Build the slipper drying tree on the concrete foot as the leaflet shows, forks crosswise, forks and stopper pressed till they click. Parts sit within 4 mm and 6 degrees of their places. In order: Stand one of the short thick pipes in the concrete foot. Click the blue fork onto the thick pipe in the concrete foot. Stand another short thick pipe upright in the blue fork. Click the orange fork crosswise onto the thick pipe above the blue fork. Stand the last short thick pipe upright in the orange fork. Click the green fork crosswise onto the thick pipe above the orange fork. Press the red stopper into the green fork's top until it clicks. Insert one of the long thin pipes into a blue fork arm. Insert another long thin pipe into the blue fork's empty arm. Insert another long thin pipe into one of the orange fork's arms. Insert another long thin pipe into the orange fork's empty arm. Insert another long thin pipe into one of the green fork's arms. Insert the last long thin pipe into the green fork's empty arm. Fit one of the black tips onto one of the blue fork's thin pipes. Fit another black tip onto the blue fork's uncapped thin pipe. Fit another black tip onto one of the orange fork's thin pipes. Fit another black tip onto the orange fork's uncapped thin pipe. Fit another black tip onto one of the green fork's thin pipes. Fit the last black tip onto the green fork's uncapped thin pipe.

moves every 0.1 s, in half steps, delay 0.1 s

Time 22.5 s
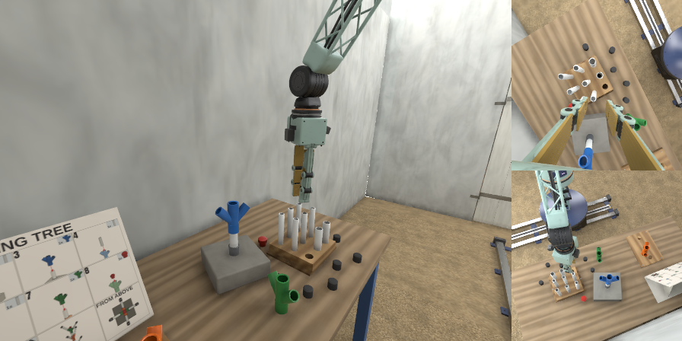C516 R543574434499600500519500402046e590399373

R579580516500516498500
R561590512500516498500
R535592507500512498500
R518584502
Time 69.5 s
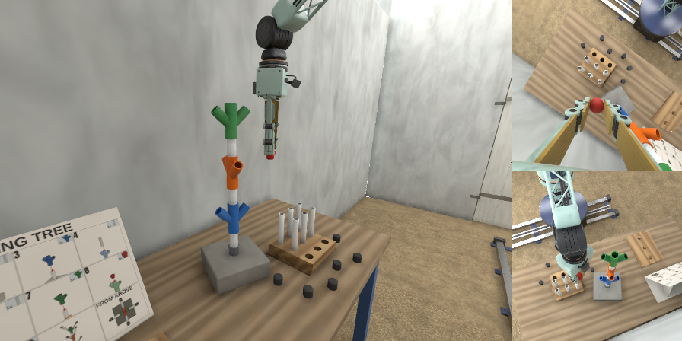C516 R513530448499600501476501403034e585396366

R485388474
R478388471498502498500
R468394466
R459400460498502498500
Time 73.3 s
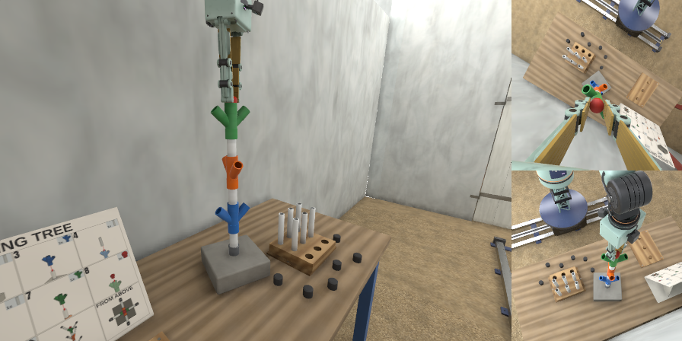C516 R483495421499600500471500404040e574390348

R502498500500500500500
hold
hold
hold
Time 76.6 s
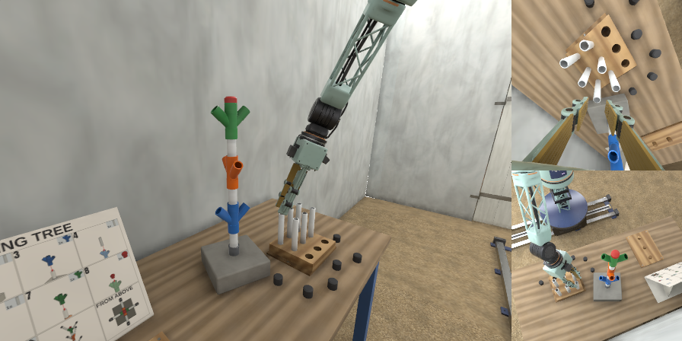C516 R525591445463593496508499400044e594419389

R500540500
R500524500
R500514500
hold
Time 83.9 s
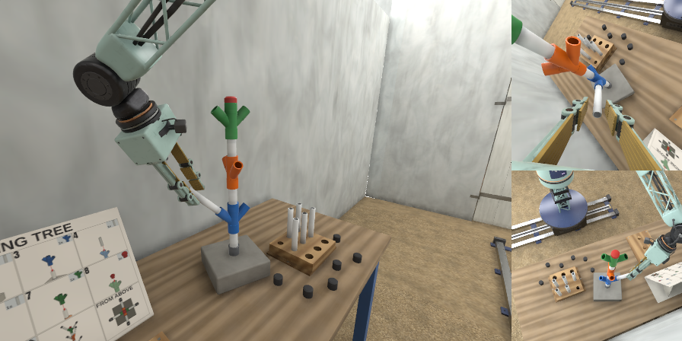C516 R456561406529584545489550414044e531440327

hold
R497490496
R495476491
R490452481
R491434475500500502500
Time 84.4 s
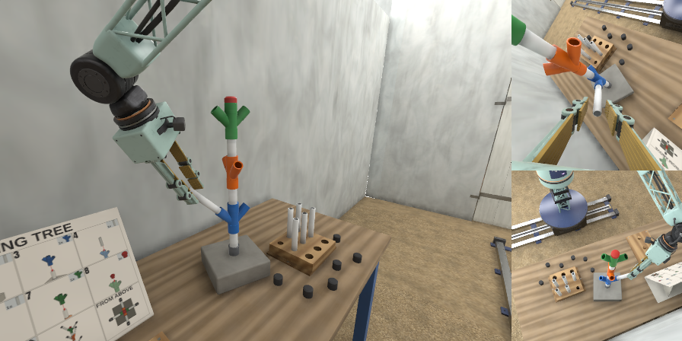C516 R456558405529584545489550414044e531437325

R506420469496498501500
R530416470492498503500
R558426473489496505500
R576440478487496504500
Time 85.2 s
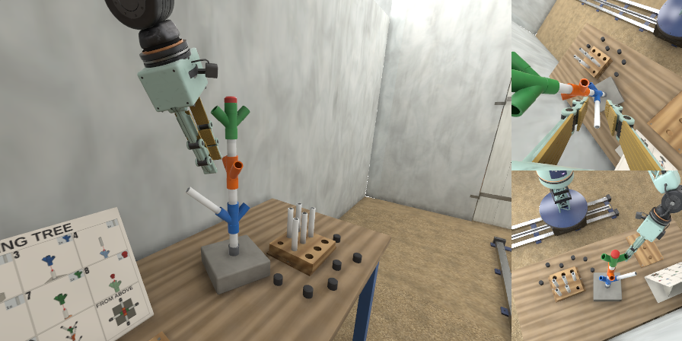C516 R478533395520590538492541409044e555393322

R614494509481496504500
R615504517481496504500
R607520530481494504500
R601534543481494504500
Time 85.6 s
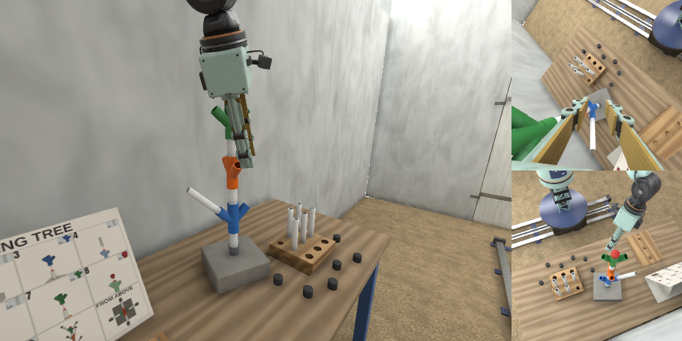C516 R501532397515594530495531405044e571379327

R588550554483496504500
R577560560483496504500
R564570565483494504500
R553574571485494506500
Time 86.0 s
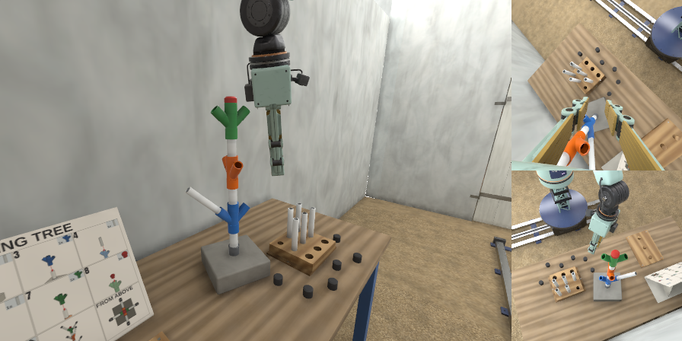C516 R518543408510598520499520402044e579381342

R547578571487494506500
R544580568487494506500
R540584564487494508500
R538588563489494509500
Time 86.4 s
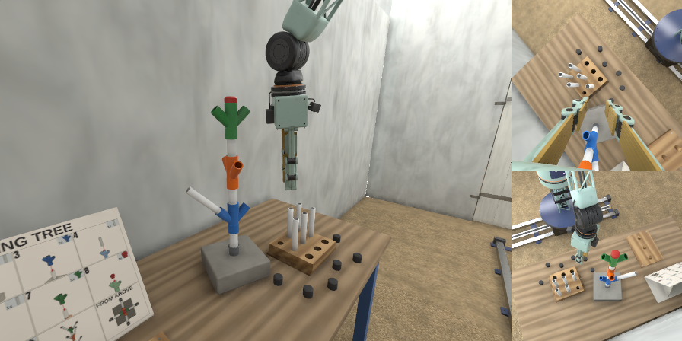C516 R528559423506599509503509400044e582392359

R535592555489494509500
R528598546491494507500
R520594533493496505500
R512586520497498504500
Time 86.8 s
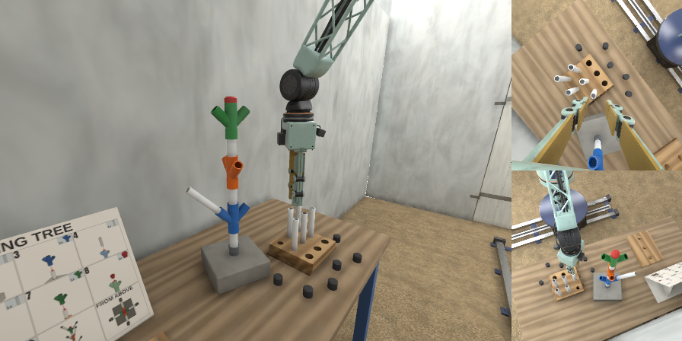C516 R534578434502600500507500400044e584408374

R505574507
R500566500
R498554500
R500544500
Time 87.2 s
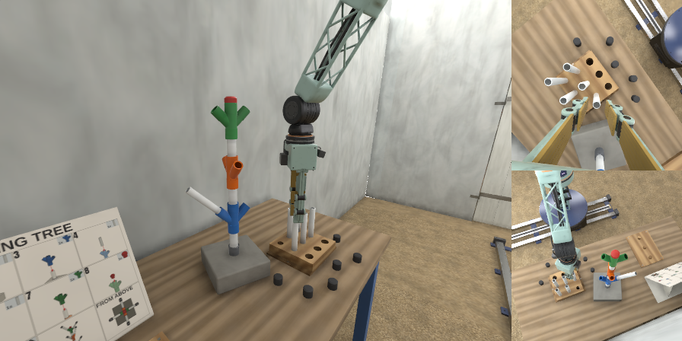C516 R535594435501600499507499400044e581418379

R500528500
R500516498
R500506500
R500502500
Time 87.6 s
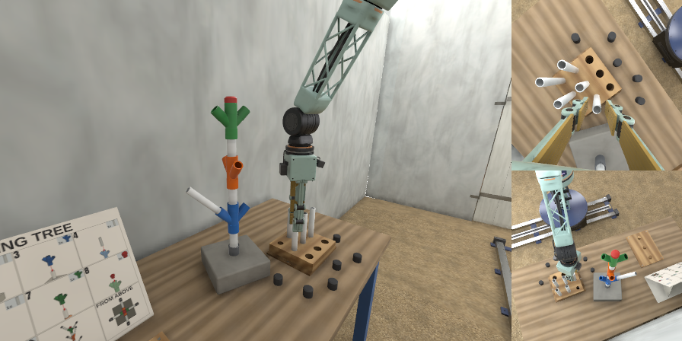C516 R535599435500600500507500400044e580420380

hold
hold
R500498500500500500460
R500498500500500500460
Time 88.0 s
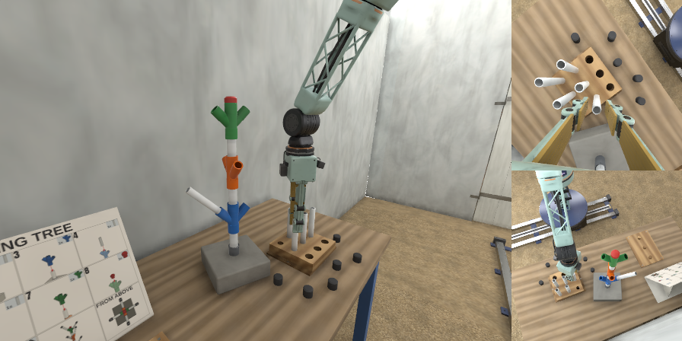C516 R535599435500600500507500400044e580420380

R500500500500500500460
R500500500500500500464
hold
hold
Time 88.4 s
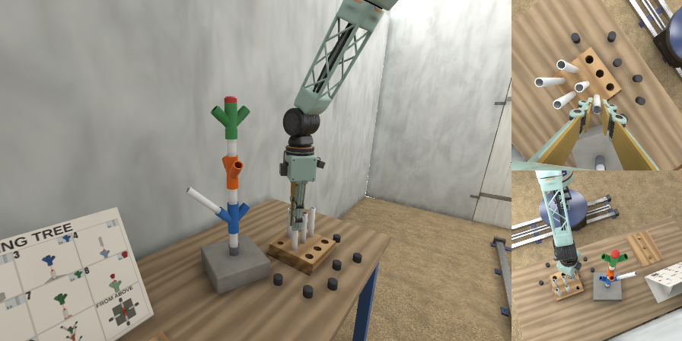C516 R535599435500600500507500400020e580420380

hold
hold
R500490500
R500476500
R500456500
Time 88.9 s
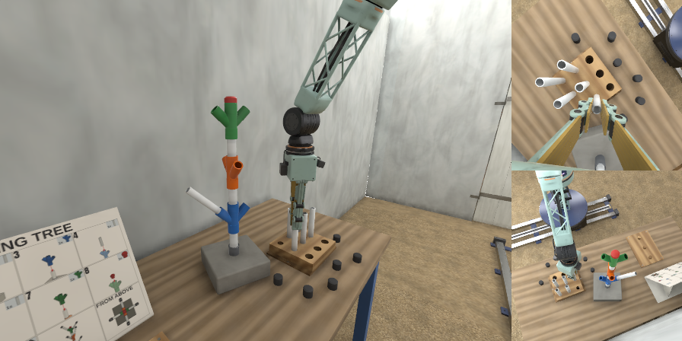C516 R535597435500600500507500400020e581419380

R500442500498500502500
R498430502493500509500
R494424503487502521500
R491426507480504528500
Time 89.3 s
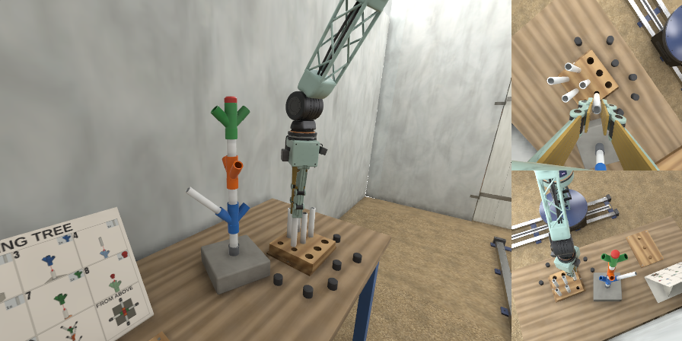C516 R535584435494600498507498400020e586409378

R487426508477506533500
R482428514475506537500
R482428514475504537500
R478428515475504537500
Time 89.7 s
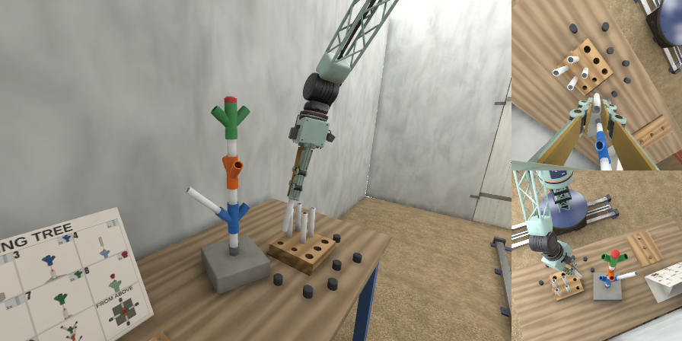C516 R531569437473595484505485401020e599403382

R476428517477506537500
R471430518477506539500
R468438514477506537500
R461454507479504536500
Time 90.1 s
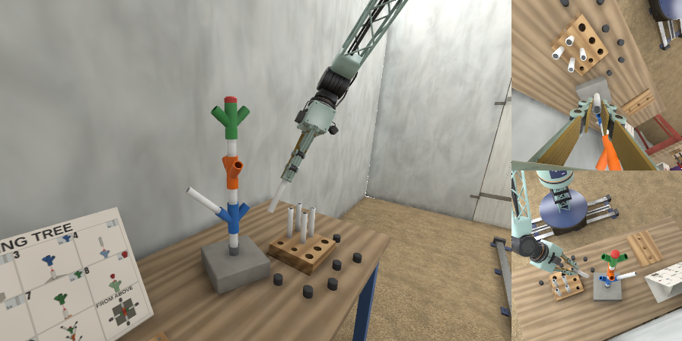C516 R526554440451583473506472404020e608403388

R458474501484504530500
R460496497489502523500
R469510494492502515500
R481514493495502509500
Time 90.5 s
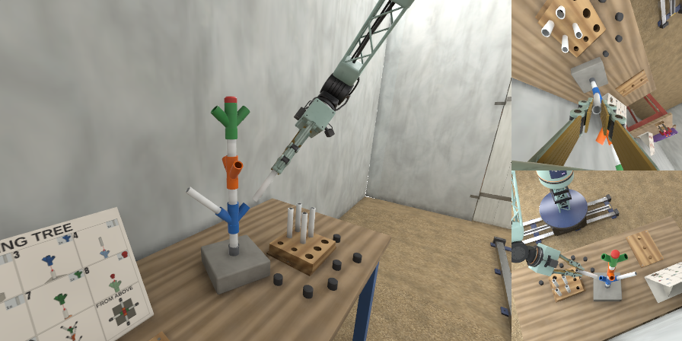C516 R518552440440573467509465407020e609409392

R491510495
hold
hold
hold
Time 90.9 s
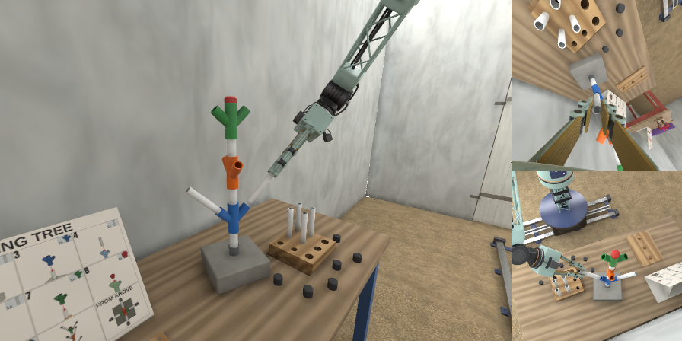C516 R517553439438571467509464407020e608410393

R494504497
R489510492
R487514492
R489514492
R487516494
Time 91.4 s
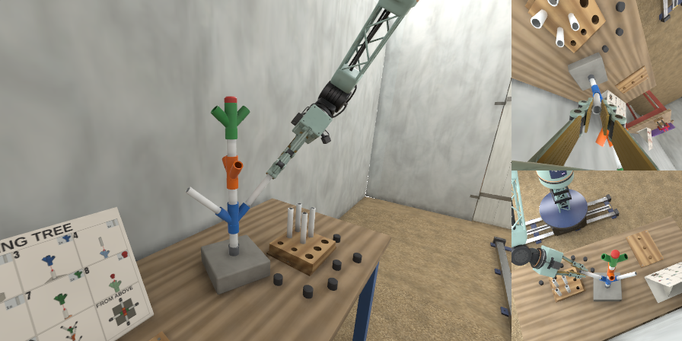C516 R515555438438571467509464407020e606412393

R483520492
R479522489
R479522489
R485518492
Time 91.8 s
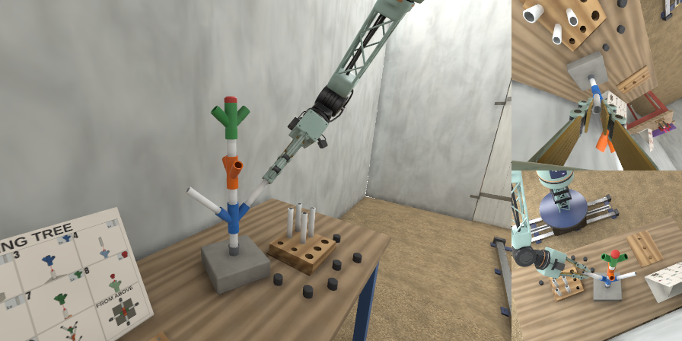C516 R512559436438571467509464407020e603415393

R489512492
R496506497
hold
hold
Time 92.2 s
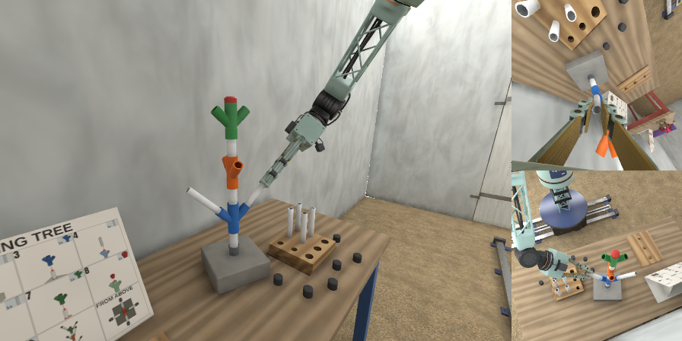C516 R510561436438571467509464407020e603416393

R496502497502500500524
hold
R496502497
hold
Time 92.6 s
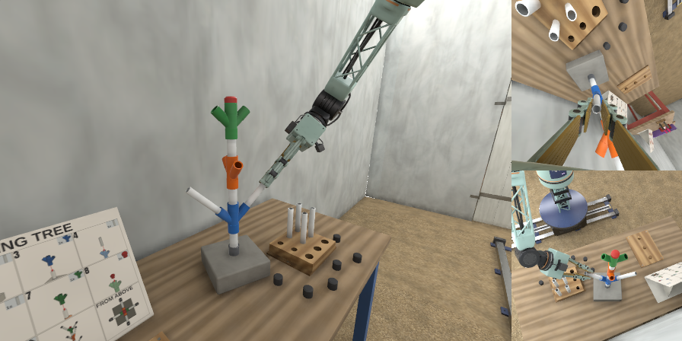C516 R509561435438571467509465407036e602416392

hold
hold
hold
hold
R506492503
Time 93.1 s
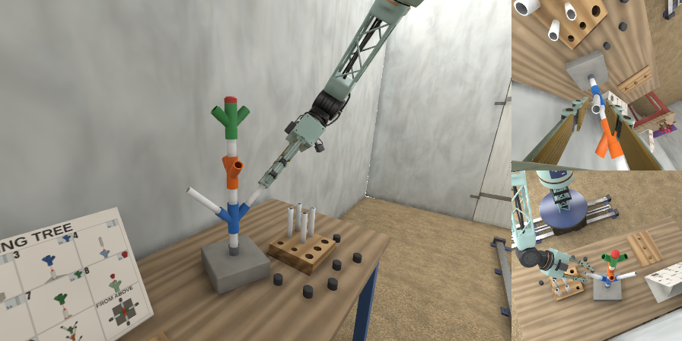C516 R510561435438571467509465407044e602415392

R513480508
R526462514500498500500
R536454521500494502500
R544464530503484510500
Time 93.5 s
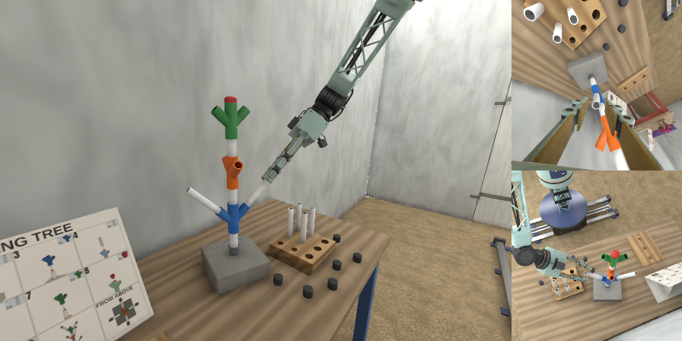C516 R514555438438571467511466407044e606411392

R549488539506476517500
R547520542505470521500
R543536540505468523500
R537550539505468523500
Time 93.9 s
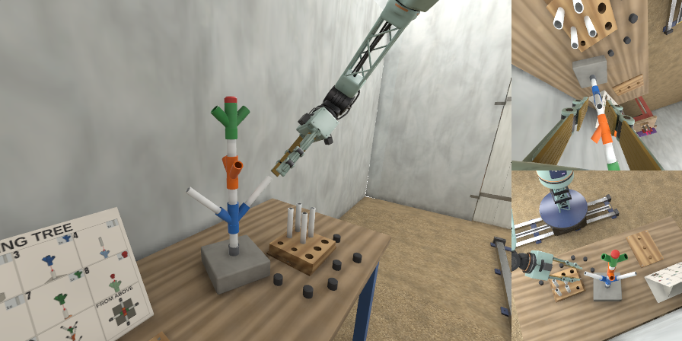C516 R524556446437565458532473409044e613422401

R534556535505468523500
R530560534505468523500
R528564532507470523500
R525564527507470525500
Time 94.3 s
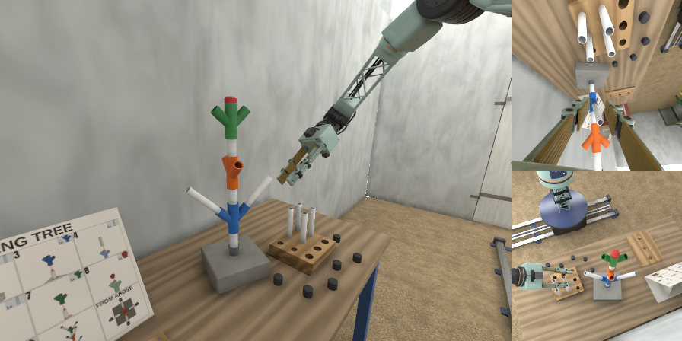C516 R530567453439558446556483419044e616445412

R521566523507470525500
R518570520505472523500
R512570514505474521500
R507572507504482515500
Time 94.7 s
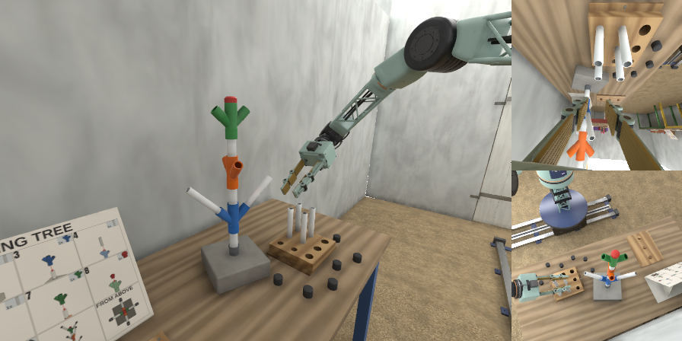C516 R534580457444552436573496432044e617473418

R502572502501492510500
R498568500
R498566500
R498552498
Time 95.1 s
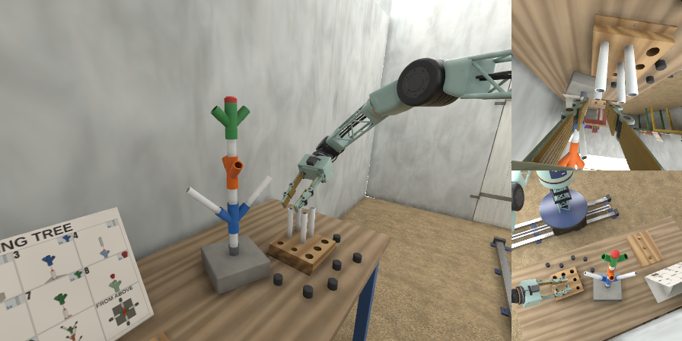C516 R535594458444550433576499436044e617491419

R500540500
R500524500502502500500
R500514500
hold
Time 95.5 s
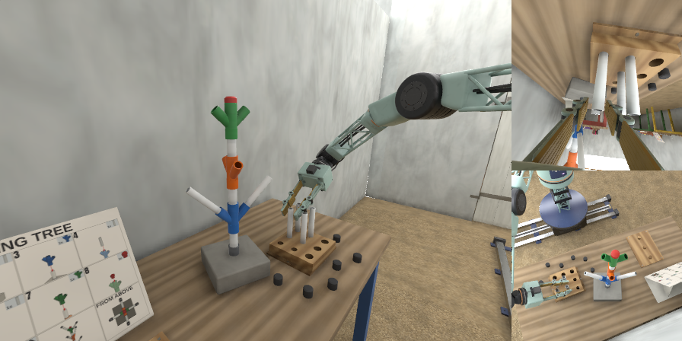C516 R535600458444550434576500435044e617496419

R500502502
hold
hold
R500500500500500500460
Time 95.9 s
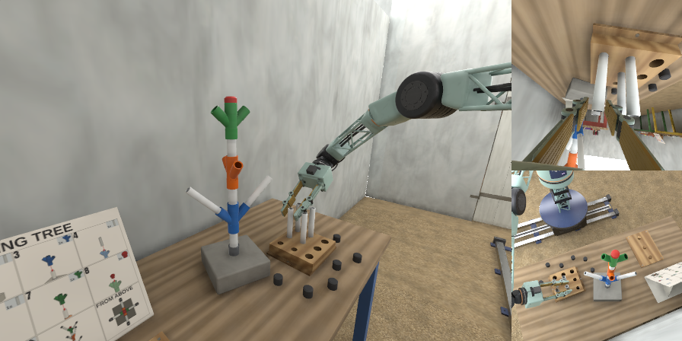C516 R535600458444550434576500435044e617496419

R500500500500500500460
R500500500500500500460
R500500500500500500469
hold
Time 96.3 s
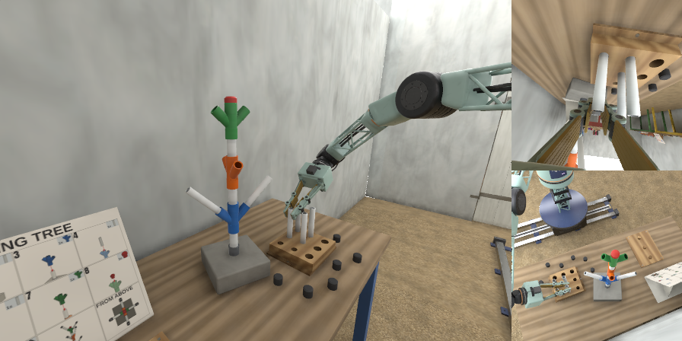C516 R535600458444550434576500435020e617496419

hold
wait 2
R500488500
R500474500
R500454500
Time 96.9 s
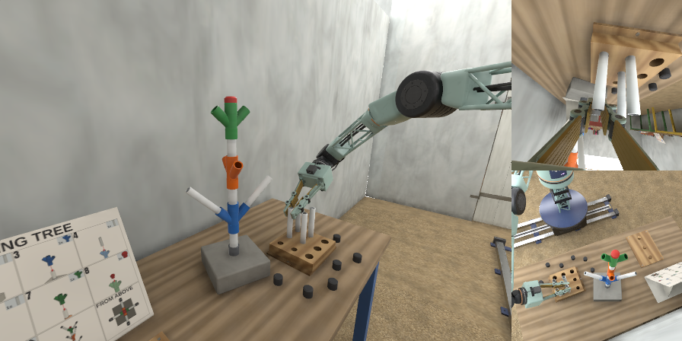C516 R535598458443550434576500435019e617493419

R496438499500500498500
R482420500497504494500
R466408502493512489500
R449406503488518484500
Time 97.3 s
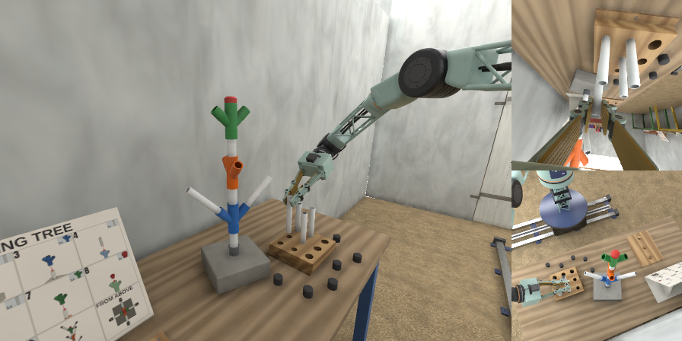C516 R531583458442550436572496431019e616477418

R439406504484524480500
R431410505482528480500
R427410503484530480500
R423412504484530480500
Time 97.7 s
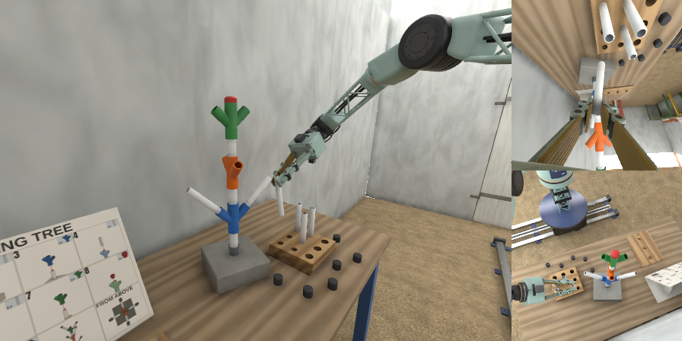C516 R517564459438552441556478421019e610461414

R423414504485530478500
R421416506484530480500
R421416506484530480500
R419418506484530480500
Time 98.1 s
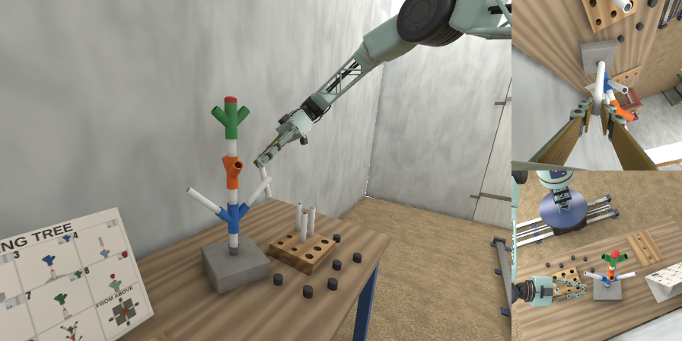C516 R501546460436556448534460415019e603449408

R419418504484530480500
R419420504484532482500
R417418501484532482500
R417420499484530480500
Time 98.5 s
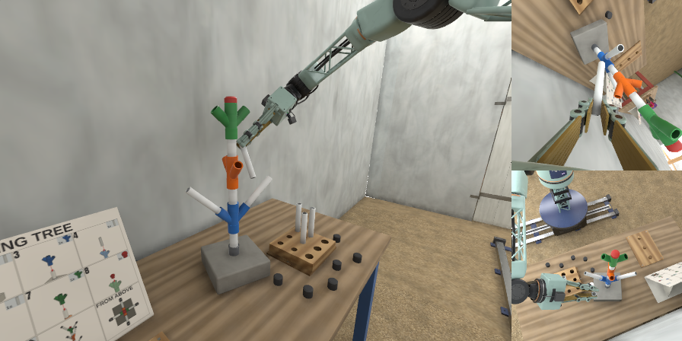C516 R485530460435561455509447416019e596442401

R418424495486530480500
R425434490488526484500
R435448486491520491500
R456472482495512495500
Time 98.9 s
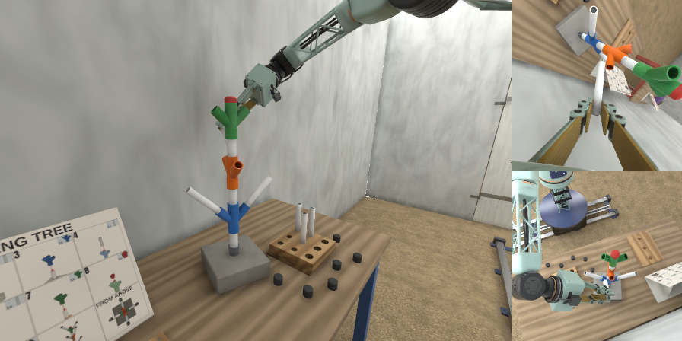C516 R469516458436566460487440421019e588439395

R479492479
R494504483
R501506490
hold
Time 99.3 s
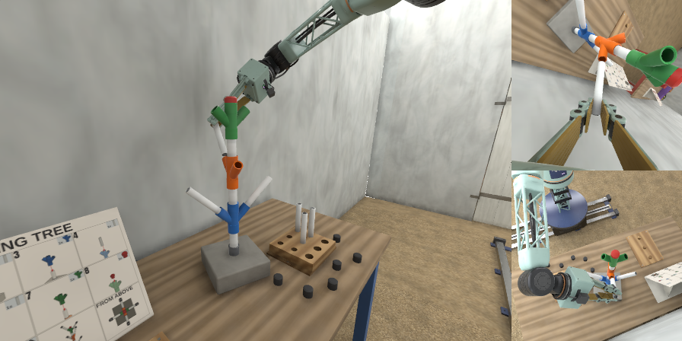C516 R466516455435565461485439422019e587434393

hold
hold
hold
R501506494
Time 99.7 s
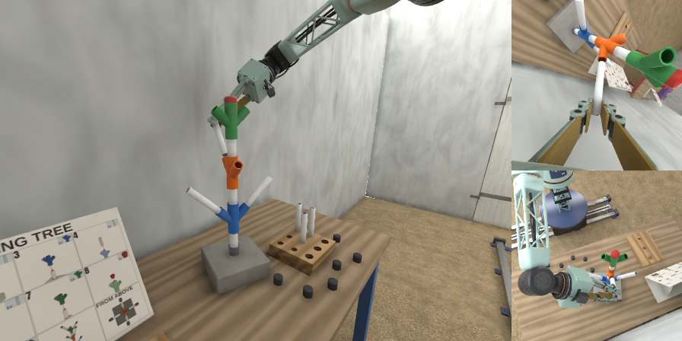C516 R467516455436566461485439422019e587435392

R505512491
R506514489500500498500
R508512489
R508516487
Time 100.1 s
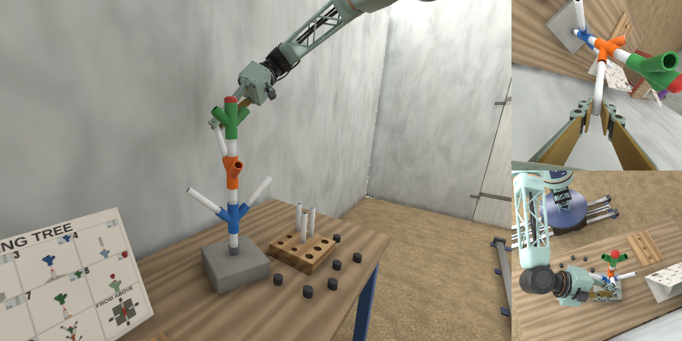C516 R468518453436566461485439422019e587432392

R510520483
R511522479
R511522479
R508518485
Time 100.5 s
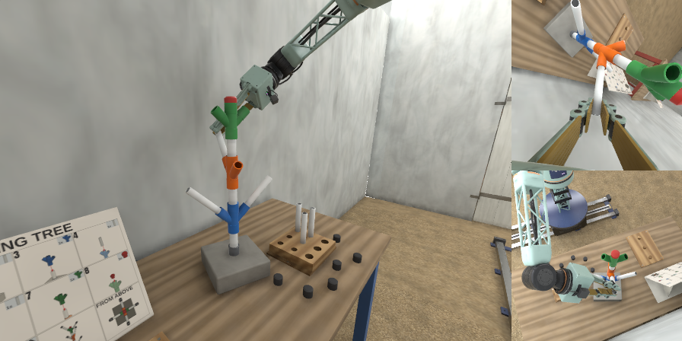C516 R470522449435566461485439422019e588427390

R505512491
hold
hold
R500504498500500500524
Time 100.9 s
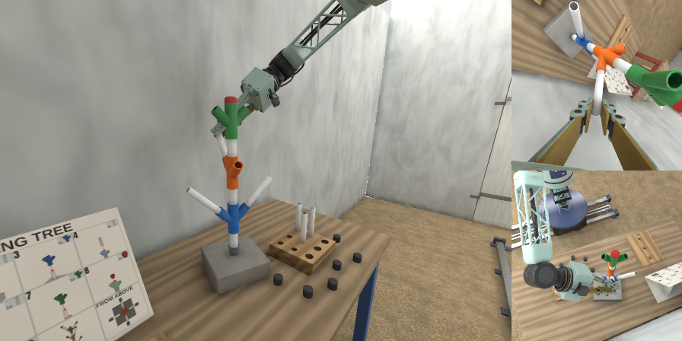C516 R470523448436566461484439422019e588426390

hold
hold
hold
hold
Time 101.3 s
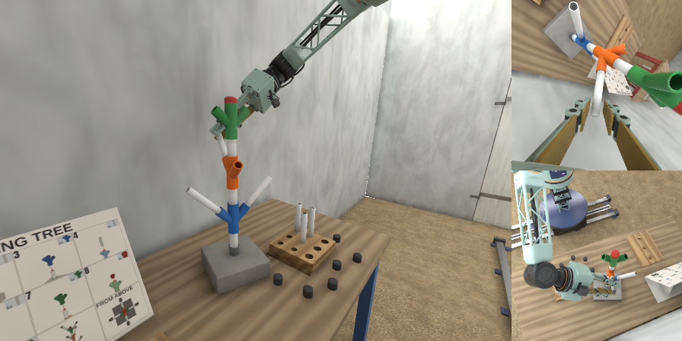C516 R470524447436566461484439422044e588426389

hold
hold
hold
R506490503
R513480508
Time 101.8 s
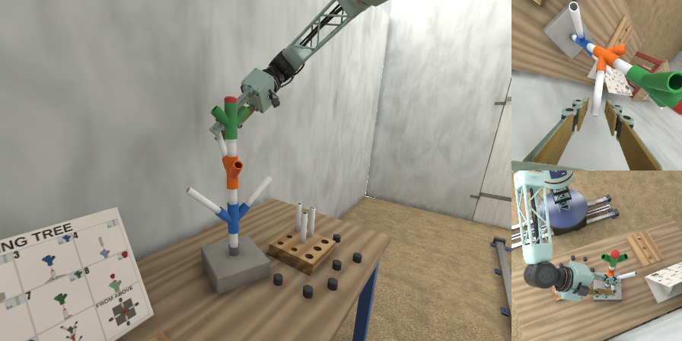C516 R471524448436566461484439422044e588426389

R530464514500500498500
R544462520501498496500
R566484517507494493500
R585518511512490487500
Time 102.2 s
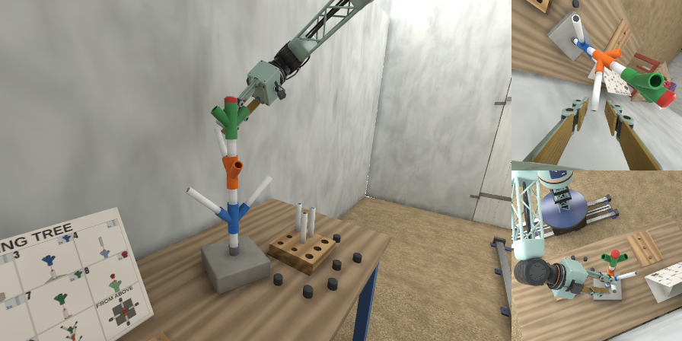C516 R480518451438568462484441421044e593420390

R593546502516486482500
R593562498519484478500
R589574496521482475500
R590578494522482473500
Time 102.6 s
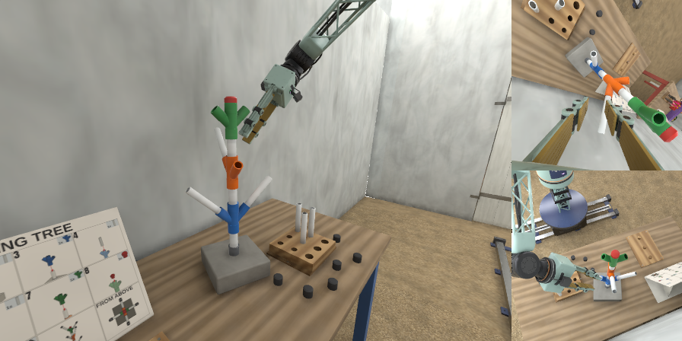C516 R498529451449579466486453413044e598413388

R586582493524482473500
R586582491524482473500
R584582491524484473500
R582586491524484471500
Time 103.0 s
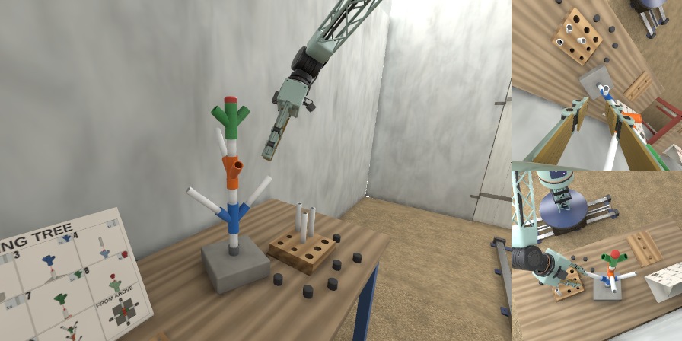C516 R516545450465590474491469405044e599408386

R580586490524482471500
R578586490524482471500
R576588492524484471500
R572590491524484473500
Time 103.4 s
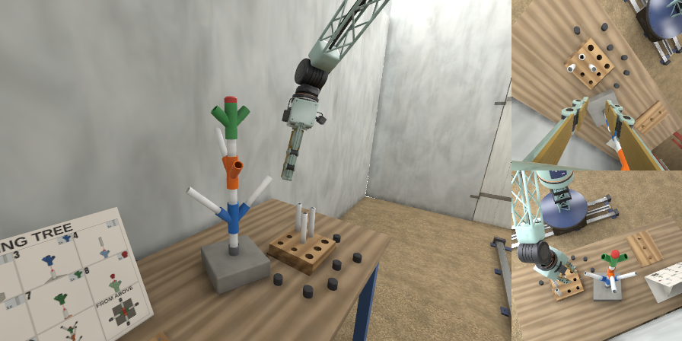C516 R532563448483597485498485401044e597407384

R566592492524484473500
R559594494523486475500
R541590495518490482500
R525580495511494489500
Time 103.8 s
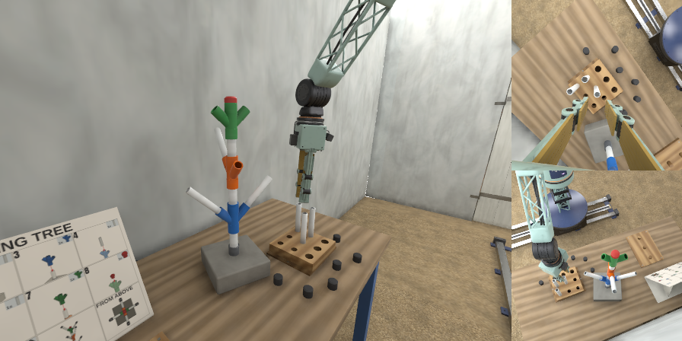C516 R544582447497600498506498400044e592411383

R510574497505498493500
R502566498
R500554500
R500540500
